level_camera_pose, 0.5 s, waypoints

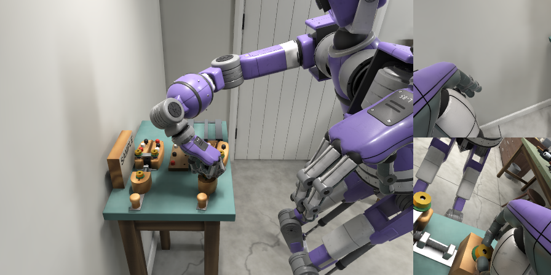R 2 527 642, 0 100 0, 95 0 -30, 6, tips 16 32 107, 18 62 109, 7 44 63, -10 43 56. L 172 241 266, 0 100 0, 99 0 17, 96, tips 15 12 123, 21 -106 124, 4 -106 125, -13 -107 122. Base. Camera 573, 0 52 85, 100 0 0
R501632411500600500595500470006t500500500i500500500m500500500r500500500 L543560316500600500599500517096t500500500i500500500m500500500r500500500 B500500500

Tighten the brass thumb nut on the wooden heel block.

R501632411500600500595500470015t500495500i499505499m500500501
